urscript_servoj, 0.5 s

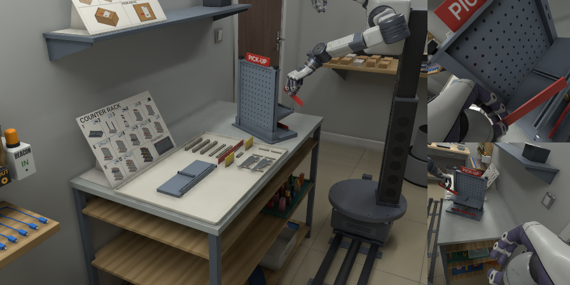R joints 94 91 -67 110 134 -81 -9, 380 -331 518, -22 35 -91, 73 68 9, 13, tips 15 33 124, 24 61 125, 7 61 125, -10 40 66, -22 39 59. L joints 57 97 -82 123 34 -48 81, 440 474 228, 9 0 -100, -90 -43 -8, 0, tips 15 -41 123, 23 -54 125, 6 -53 125, -10 -43 56, -21 -39 53. Torso joints 828. Base. Camera 251 2348 791, 27 -87 -40, -96 -29 -2
servoj([1.6476, 1.5868, -1.1655, 1.9181, 2.3302, -1.4190, -0.1651]) # right
rq_move(220) # right
set_thumb([0.015, 0.033, 0.124]) # right
set_index([0.024, 0.061, 0.125]) # right
set_middle([0.007, 0.061, 0.125]) # right
set_ring([-0.010, 0.040, 0.066]) # right
set_little([-0.022, 0.039, 0.059]) # right
servoj([0.9903, 1.6845, -1.4338, 2.1390, 0.5912, -0.8335, 1.4069]) # left
rq_move(255) # left
set_thumb([0.015, -0.041, 0.123]) # left
set_index([0.023, -0.054, 0.125]) # left
set_middle([0.006, -0.053, 0.125]) # left
set_ring([-0.010, -0.043, 0.056]) # left
set_little([-0.021, -0.039, 0.053]) # left
set_torso([0.828])
set_base([0.000, 0.000, 0.0000])

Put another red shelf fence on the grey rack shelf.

servoj([1.6474, 1.5892, -1.1658, 1.9203, 2.3313, -1.4177, -0.1659]) # right
rq_move(219) # right
set_thumb([0.015, 0.032, 0.124]) # right
set_little([-0.021, 0.039, 0.059]) # right
servoj([1.0422, 1.2137, -1.3720, 1.9969, 0.5735, -1.4216, 1.6682]) # left
rq_move(254) # left
set_thumb([0.017, -0.058, 0.116]) # left
set_index([0.022, -0.046, 0.122]) # left
set_middle([0.005, -0.045, 0.120]) # left
set_little([-0.020, -0.039, 0.053]) # left
